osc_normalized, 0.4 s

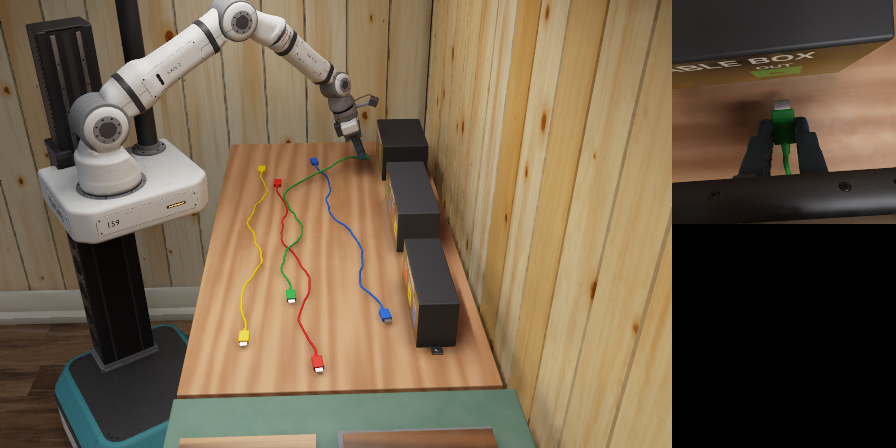R 115 715 58, 18 29 -94, 84 -55 -1, 20. Base. Camera 1619 -412 935, -71 49 -51, 57 82 0

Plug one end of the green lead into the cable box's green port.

[0.005, 0.054, 0.004, -0.017, -0.011, 0.000, 1.00, 0.000, 0.000, 0.000]
